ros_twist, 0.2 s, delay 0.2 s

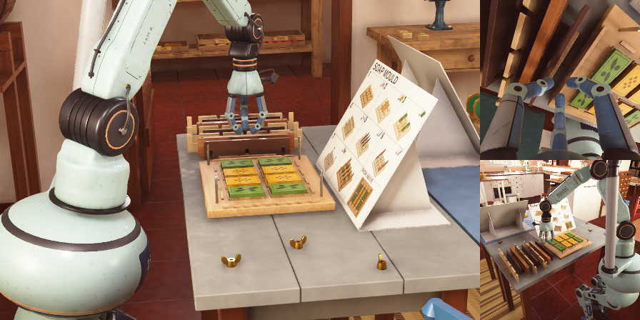R 292 349 97, -1 0 -100, -2 -100 0, 24, tips 0 -20 147, 18 10 147, -17 10 147. Base. Camera 108 -1503 622, 9 95 -31, 99 -10 -3

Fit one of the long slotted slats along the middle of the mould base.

twist: {linear: {x: 0.049, y: 0.140, z: -0.016}, angular: {x: -0.01, y: -0.02, z: -0.04}}
gripper: {position: 0.022}
thumb: {thumb_x: 0.000, thumb_y: 0.000, thumb_z: 0.000}
index: {index_x: 0.000, index_y: 0.000, index_z: 0.000}
middle: {middle_x: 0.000, middle_y: 0.000, middle_z: 0.000}
cmd_vel: {linear: {x: 0.000, y: 0.000}, angular: {z: 0.00}}
